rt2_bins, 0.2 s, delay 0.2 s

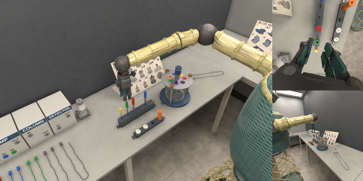R 736 317 249, -1 0 -100, -99 16 1, 34. Base. Camera -34 775 1112, 60 -42 -68, -59 -80 -3

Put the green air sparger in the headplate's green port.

0 128 128 111 129 127 128 177 128 128 128
